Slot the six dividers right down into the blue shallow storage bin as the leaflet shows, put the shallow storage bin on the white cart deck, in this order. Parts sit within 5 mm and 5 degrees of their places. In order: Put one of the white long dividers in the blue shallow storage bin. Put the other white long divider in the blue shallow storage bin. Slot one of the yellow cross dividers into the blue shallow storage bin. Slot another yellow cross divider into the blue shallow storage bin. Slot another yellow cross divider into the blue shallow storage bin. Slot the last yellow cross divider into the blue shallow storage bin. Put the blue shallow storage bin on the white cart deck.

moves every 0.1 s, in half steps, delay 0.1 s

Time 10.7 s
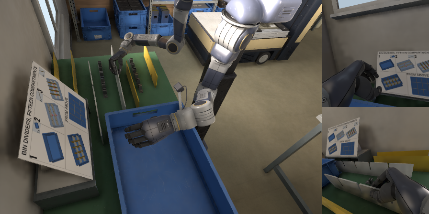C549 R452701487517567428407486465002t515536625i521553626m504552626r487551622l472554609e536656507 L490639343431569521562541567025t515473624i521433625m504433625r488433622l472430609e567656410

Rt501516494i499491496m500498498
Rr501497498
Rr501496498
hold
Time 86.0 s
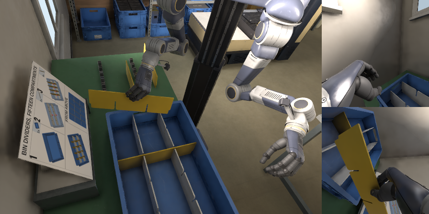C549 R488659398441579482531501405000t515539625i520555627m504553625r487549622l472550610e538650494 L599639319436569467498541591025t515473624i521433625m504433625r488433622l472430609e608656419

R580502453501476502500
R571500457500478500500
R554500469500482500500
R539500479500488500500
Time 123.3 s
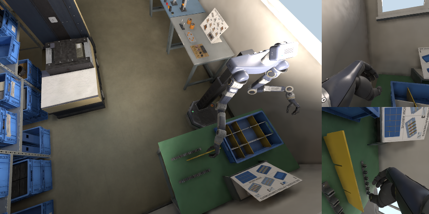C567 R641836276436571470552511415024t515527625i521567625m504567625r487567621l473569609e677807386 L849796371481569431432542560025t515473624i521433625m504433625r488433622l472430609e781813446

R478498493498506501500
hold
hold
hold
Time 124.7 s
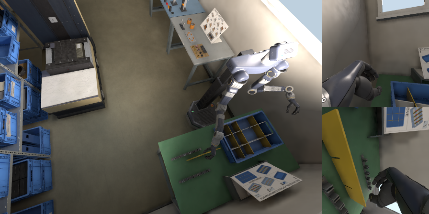C567 R636841274434570473547511412024t515527625i521567625m504567625r487567621l473569609e676806383 L849796371481569431432542560025t515473624i521433625m504433625r488433622l472430609e781813446

R500560504
R500552504
R500544504
R499538503
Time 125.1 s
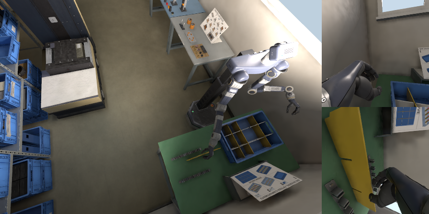C567 R636854274434570473547511412024t515527625i521567625m504567625r487567621l473569609e676806384 L849796371481569431432541560025t515473624i521433625m504433625r488433622l472430609e781813446

R499532503
R501526502
R501514502
hold
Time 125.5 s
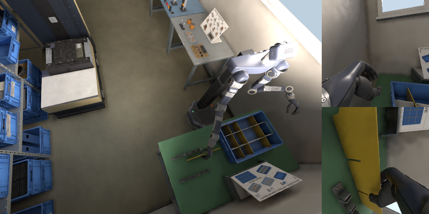C567 R635861274434570473547511412024t515527625i521567625m504567625r487567621l473569609e675806383 L849796371481569431432542560025t515473624i521433625m504433625r488433622l472430609e781813446

hold
Rt500505500i500496500m500496500r500496500l500496500
Rt500506500i500495500m500495500r500495500l500495500
Rt500506500i500495500m500495500r500495500l500495500
Rt500505500i500495500m500495500r500495500l500495500
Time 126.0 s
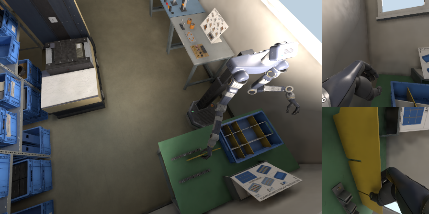C567 R635861274434570473547511412016t515532625i521563625m504563625r487563621l473565609e675806383 L849796371481569431432542560025t515473624i521433625m504433625r488433622l472430609e781813446

Rt500505500i500495500m500495500r500495500l500495500
Rt500505500i500494500m500495500r500495500l500495500
Rt500505500i500494500m500495500r500495500l500495500
Rt500506500i500494500m500495500r500495500l500495500
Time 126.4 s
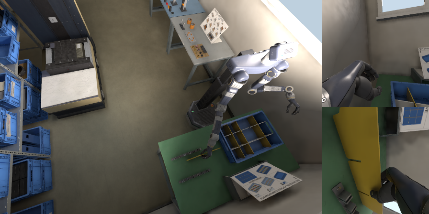C567 R635861274434570473547511412004t515537625i521557626m504557625r487557622l472559609e675806383 L849796371481569431432541560025t515473624i521433625m504433625r488433622l472430609e781813446

Rt500501499i500499499m500495500r500495500l500495500
Rt501506498i499495498m500500499r500495500l500494500
Rt501512496i499493497m500500499
Rt502518494i499491497m500499499
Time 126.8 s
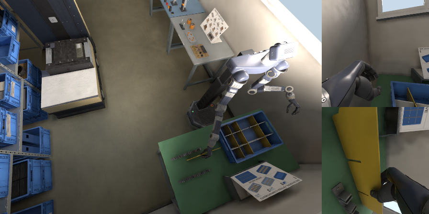C567 R636861274434570473547511412002t515538625i521556626m504554625r487550622l472552609e675806383 L849796371481569431432541560025t515473624i521433625m504433625r488433622l472430609e781813446

Ri499490497m500497499r501497499
hold
Rt501515494i500489496
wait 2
R501476502
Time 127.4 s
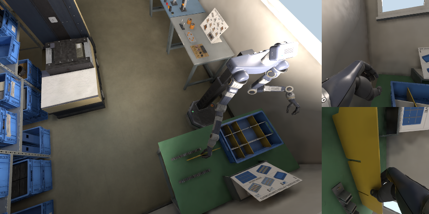C567 R635861274434570473547511412000t515539625i522555626m504553625r487550622l472551609e675806383 L849796371481569431432542560025t515473624i521433625m504433625r488433622l472430609e781813446

R501450502
R501424502
R499410503
R499402503
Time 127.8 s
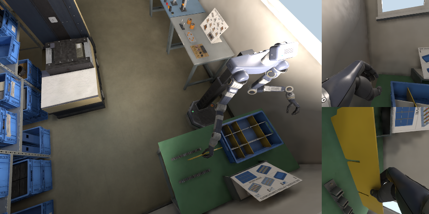C567 R636849274434570473547511412000t516539625i522555626m504553625r487550622l472551609e676806384 L849796370481569431432542560025t515473624i521433625m504433625r488433622l472430609e781813446

R501402502
R505402502499498498500
R513404506499496498500
R533414513500490500500
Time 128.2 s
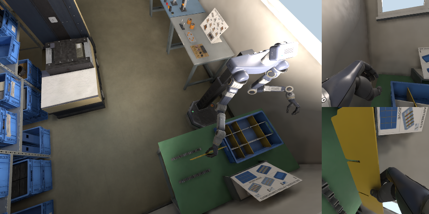C567 R637828275434570472548510413000t516539625i522555626m504553625r487550622l472551609e675806383 L849796371481569431432542560025t515473624i521433625m504433625r488433622l472430609e781813446

R557428521500482500500
R578454530501476502500
R592478533501472502500
R599496534500468500500
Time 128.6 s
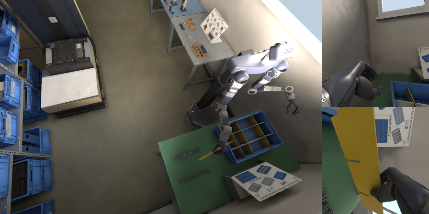C567 R651815279439569462561510421000t516539625i522555626m504553625r487550622l472551609e677807384 L849796371481569431432542560025t515473624i521433625m504433625r488433622l472430609e781813446

R602502535500468500500
R600502536502468499500
R599502534502468499500
R599502534500468500500
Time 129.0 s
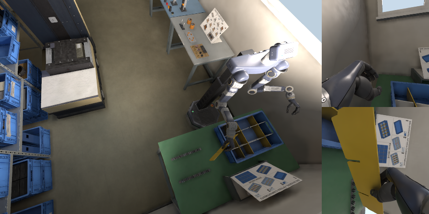C567 R673815286450569449578511438000t516539625i522555626m504553625r487550622l472551609e679810393 L849796371481569431432541560025t515473624i521433625m504433625r488433622l472430609e781813446

R602502535500468500500
R602502535500470500500t499515495
R600502536500470500500
R600502536499468498500
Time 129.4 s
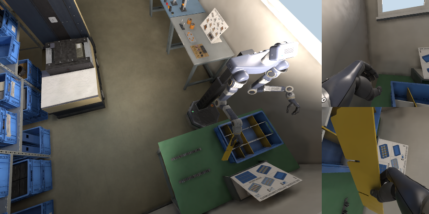C567 R696816293463569438590511458000t515539625i522555626m504553625r487550622l472551609e681811399 L849796371481569431432541560025t515473624i521433625m504433625r488433622l472430609e781813446

R600502536499468498500
R600502536500468500500
R598502537500468500500
R598502537500468500500
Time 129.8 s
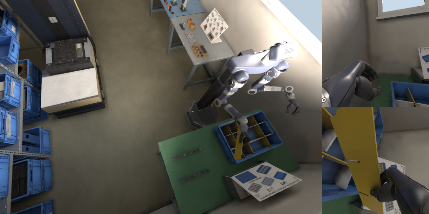C567 R720816301479569431598511482000t515539625i522555626m504553625r487550622l472551609e681812402 L849796371481569431432541560025t515473624i521433625m504433625r488433622l472430609e781813446

R601502538500468500500
R601500538500468500500
R598500537500470500500
R600500536499470498500
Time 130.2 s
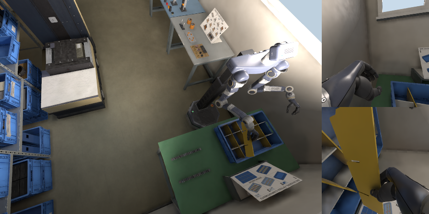C567 R743817308496569427599512506000t515539625i522555626m504553625r487550622l472551609e683812400 L849796371481569431432541560025t515473624i521433625m504433625r488433622l472430609e781813446

R601500538499468498500
R599500539500468500500
R596502538500468500500
R591502535500470500500
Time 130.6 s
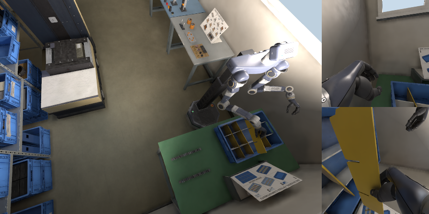C567 R766818317513569428595512529000t515539625i522555626m504553625r487550622l472551609e686810394 L849796371481569431432541560025t515473624i521433625m504433625r488433622l472430609e781813446

R581500533500474500500
R562498527501480497500e527488481
R541498518501486497500
R521498509499492498500
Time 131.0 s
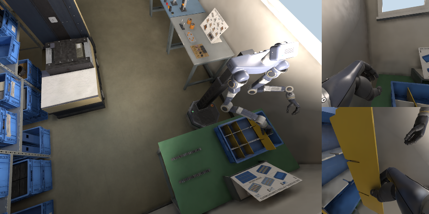C567 R783818323526569432588512545000t515539625i522555626m504553625r487550622l472551609e692807387 L849796371481569431432541560025t515473624i521433625m504433625r488433622l472430609e781813446

R504498505m501499499r501496498
hold
hold
hold
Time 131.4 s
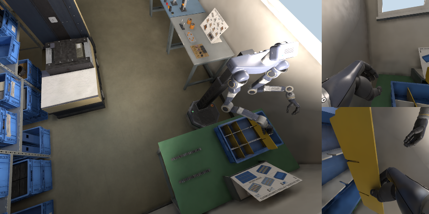C567 R785818323527568432587512547000t515539625i522555626m505553625r488549622l472551609e693806387 L849796371481569431432541560025t515473624i521433625m504433625r488433622l472430609e781813446

hold
R496498501
hold
R496498501
R496500501
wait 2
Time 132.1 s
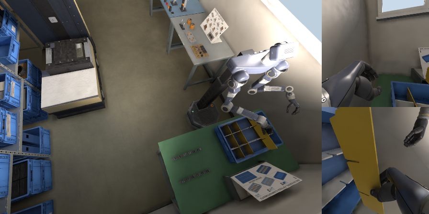C567 R784818323527568432587512547000t515539625i522555626m505553625r488549622l472551609e693807387 L849796371481569431432541560025t515473624i521433625m504433625r488433622l472430609e781813446

R498510505501500502500
R497522508
R495528510
R497528508
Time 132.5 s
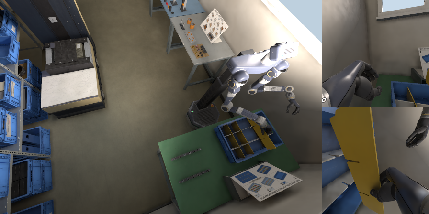C567 R784822324527569433587512547000t515539625i522555626m505553625r488549622l472551609e693807388 L849796371481569431432541560025t515473624i521433625m504433625r488433622l472430609e781813446

R497528503498502501500
R497528503
R497530503500500500500
R499528503
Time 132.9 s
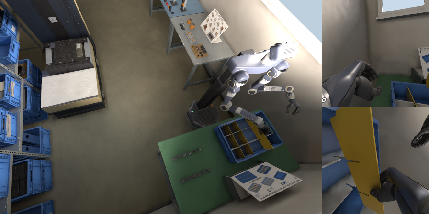C567 R784829325526568432588513546000t515539625i522555626m505553625r488549622l472551609e691808390 L849796371481569431432541560025t515473624i521433625m504433625r488433622l472430609e781813446

R496528506t500516494r500498499
R495530508m499500500
R496528506
R497528508
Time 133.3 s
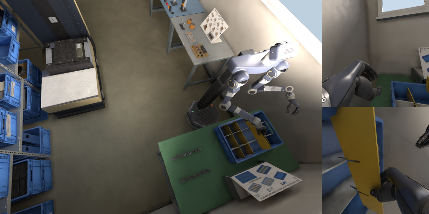C567 R784835325526568432588513546001t515539625i522555626m504554625r487550622l472551609e690809393 L849796371481569431432541560025t515473624i521433625m504433625r488433622l472430609e781813446

R498526507505498502500m500498500r501496498
R500528504508500503500
R500524500508500503500
R499520498507500502500
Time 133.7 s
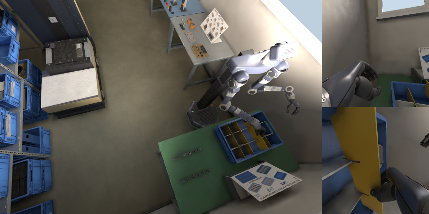C567 R784842325525571434588513546000t515539625i522555626m504554625r488550622l472551609e690809392 L849796371481569431432541560025t515473624i521433625m504433625r488433622l472430609e781813446

R497512499504500500500
hold
hold
hold
R499500503
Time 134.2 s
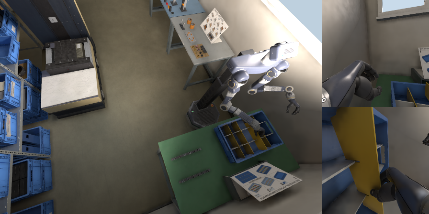C567 R784844324524573436587512547000t515539625i522555626m504553625r488550621l472551609e691808391 L849796371481569431432541560025t515473624i521433625m504433625r488433622l472430609e781813446

R499504503499498498500
R497508503
R497510503
R497510503
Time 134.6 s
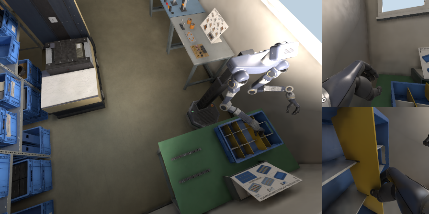C567 R784846325526573436587511548000t515539625i522555626m504553625r488549621l472551609e691809391 L849796371481569431432541560025t515473624i521433625m504433625r488433622l472430609e781813446

R499508503
R498508501
R498508501
R496508501
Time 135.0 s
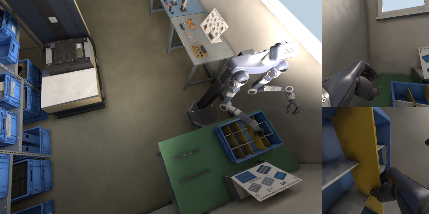C567 R784848325526573436587511548000t515539625i522555626m504553625r488549621l472551609e691809392 L849796371481569431432541560025t515473624i521433625m504433625r488433622l472430609e781813446

R497510503
R499510503i498489496m501499499r500498499
R499508503
R498508501
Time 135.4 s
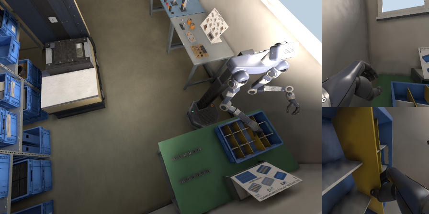C567 R784850325526573436587511548000t515539625i521556626m504554625r487549621l472551609e691809392 L849796371481569431432541560025t515473624i521433625m504433625r488433622l472430609e781813446

R496508501
R498508501
R498508501
R499508503
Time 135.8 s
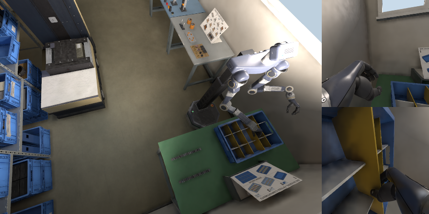C567 R784853324526573436587511548000t515539625i521556626m505554625r487550621l472551609e691809392 L849796371481569431432541560025t515473624i521433625m504433625r488433622l472430609e781813446

R497508503
R497508503
R498508501
R498510501
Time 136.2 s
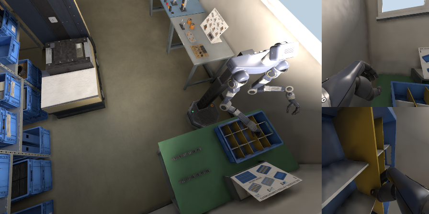C567 R784855325526573436587511548000t515539625i521556626m505554625r487550621l472551609e691809392 L849796371481569431432541560025t515473624i521433625m504433625r488433622l472430609e781813446

R498508501
R499508503
R499508503
R497508503
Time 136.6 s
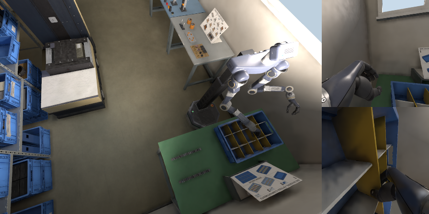C567 R784857325526573436587511548000t515539625i521556626m505554625r487550621l472551609e691809392 L849796371481569431432541560025t515473624i521433625m504433625r488433622l472430609e781813446

R496508501
R498510501
R498510501
R499506503
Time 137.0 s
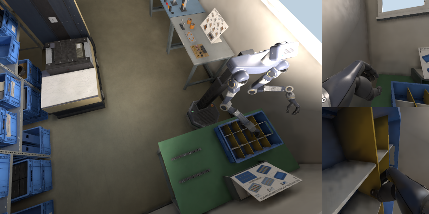C567 R784860324526573436587511548000t515539625i521556626m505554625r487550621l472551609e691809392 L849796371481569431432541560025t515473624i521433625m504433625r488433622l472430609e781813446

R497502503
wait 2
Rt500513496i500490497r500499499
Rt500505499i500496499m500499500r500499500
Rt500499500i500501500m500501500r500501500
Rt500498500i499502500m500502500r500502500l500502500
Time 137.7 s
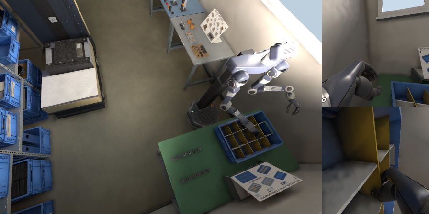C567 R784860325526572436587511548001t514538625i521556627m505554625r487550621l472551609e691809392 L849796371481569431432541560025t515473624i521433625m504433625r488433622l472430609e781813446

Rt500498500i500503500m500504500r500503500l500504500
Rt500497500i500504500m500504500r500504500l500505500
Rt500492499i500508499m500508500r500511500l500511500
Rt501494499i500506499r500511500l500509500
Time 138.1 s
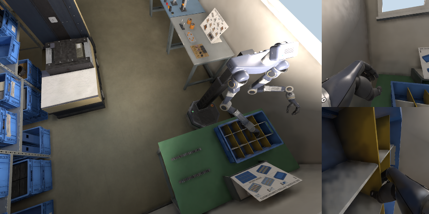C567 R784861325526573436587511548009t514535625i520560626m505558625r487554621l472555609e691809392 L849796371481569431432541560025t515473624i521433625m504433625r488433622l472430609e781813446

Ri500503499l500507500
Rl500505500
Rm499500500
hold
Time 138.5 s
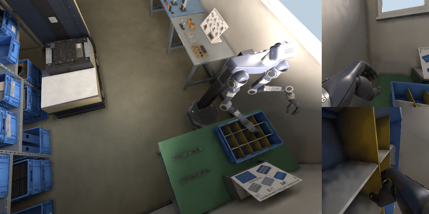C567 R784861325526573436587511548019t515530624i520564625m505564625r487564621l472565609e691809392 L849796371481569431432541560025t515473624i521433625m504433625r488433622l472430609e781813446

R498496501
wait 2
R498498501
R498496501
R498482501
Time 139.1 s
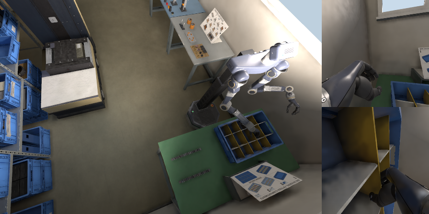C567 R784860325526573436587511548019t515530624i520564625m504564625r487564621l472567609e691809392 L849796371481569431432541560025t515473624i521433625m504433625r488433622l472430609e781813446

R499462503
R499442503
R498426501
R497422499
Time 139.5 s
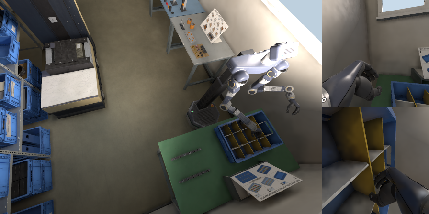C567 R784853325526573436587511548019t515530624i520564625m504564625r487564621l472567609e691809392 L849796371481569431432541560025t515473624i521433625m504433625r488433622l472430609e781813446

R498426501
R498440501
R498456501
R498474501
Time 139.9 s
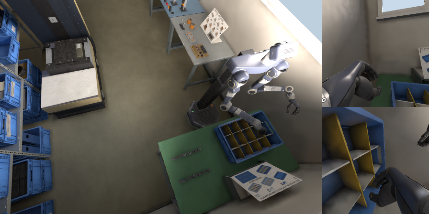C567 R784837325526573436587511548019t515530624i520564625m504564625r487564621l472567609e691808390 L849796371481569431432541560025t515473624i521433625m504433625r488433622l472430609e781813446

hold
hold
hold
R490498502505510496500t500493500i501507500m500507500r501508500l500507500 L493512494500490504500t500507500i500493500m500493500r500493500l500494500
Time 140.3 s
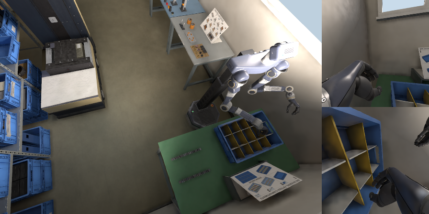C567 R784834325525573436587511548019t515530624i520564625m504564625r487564621l472567609e691808390 L849796371481569431432541560025t515473624i521433625m504433625r488433622l472430609e781813446

R477496502510522494500t500490500i501510500m500510500r501511500l500510500 L488526485502478510500t500508500l500493500
R465494503517534493500t500491500 L483540479501468514500t500506500
R458492503520542492500i500504500r500504500 L480548476502460516500
R458494501520544492500 L478552472502456516500
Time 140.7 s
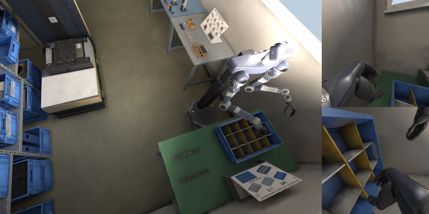C567 R778834325517578440595503530038t515521624i521574625m504573625r488574621l472576609e690809393 L847803367488569429418534547039t515480624i521426625m504426625r488426622l472424609e775813453

R458494501520544492500 L480550471500456517500
R458494501520544492500 L479550469501458519500
R460494501520542492500 L479550469503458518500
R457494500520544492500 L481552469503456518500
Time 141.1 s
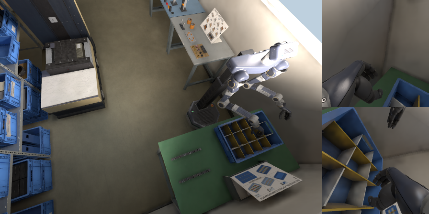C567 R769833325503586450600495497039t515520624i521574625m504574625r488575621l472576609e688811399 L843815360501569428404521518039t515480624i521426625m504426625r488426622l472423609e772812461

R453494501522546491500 L481554467501452519500
R451494500523548489500 L481552469501452519500
R450494498523550489500 L485548472500456517500
R450496498522550489500 L486540475501462514500
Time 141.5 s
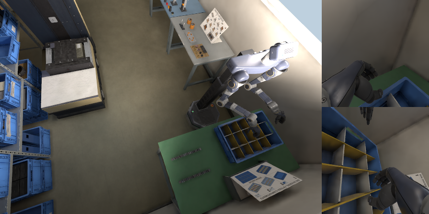C567 R758832325495594466592491461039t515520624i521574625m504574625r488575621l472576609e686812403 L839827352516571432401507485039t515480624i521426625m504426625r488426622l472423609e777813456

R451496495521550488500 L489528483502472510500
R450496494518550485500 L492516490500482506500
R448494492515550483500 L497508497
R448496492515550483500
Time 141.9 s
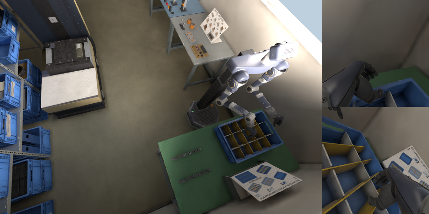C567 R747831324496598482569490428039t515520624i521574625m504574625r488575621l472576609e685812406 L838833349523573436406501467039t515480624i521426625m504426625r488426622l472423609e782813448

R449498490512552482500 L500498504
R450498487509552479500
R450498487507550478500
R449500485505550479500
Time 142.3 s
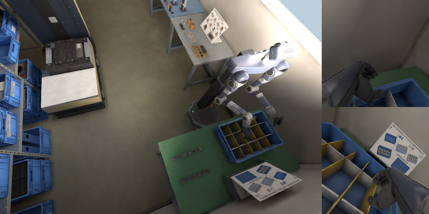C567 R736831322506599491535490407039t515520624i521574625m504574625r488575621l472576609e683813410 L838833349523573436406501467039t515480624i521426625m504426625r488426622l472423609e782813448

R451500485502550478500
R452500482498550477500
R454500481495550476500
R456502481493550477500
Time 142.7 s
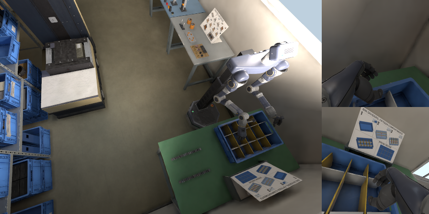C567 R726831318519597487495488401039t515520624i521574625m504574625r488575621l472576609e681813414 L838833349523573436406501467039t515480624i521426625m504426625r488426622l472423609e782813448

R455504479491550478500
R457502478491550476500
R460502479489550477500
R460504479487550477500
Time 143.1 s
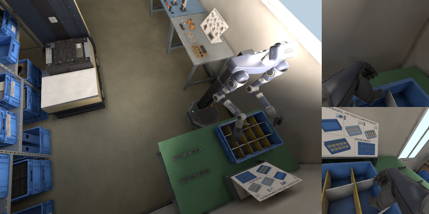C567 R717832312529591471456486411039t515520624i521574625m504574625r488575621l472576609e680813418 L838833349523573436406501467039t515480624i521426625m504426625r488426622l472423609e782813448

R460504479489548477500
R461504477489548477500
R461502477487550477500
R462502478488548479500
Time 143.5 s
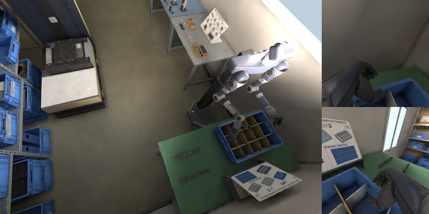C567 R708832306530583452425490435039t515520624i521574625m504574625r488575621l472576609e680813418 L838833349523573436406501467039t515480624i521426625m504426625r488426622l472423609e782813448

R467502481490544480500
R472502483491538482500
R479502489493528488500
R487500494497518493500
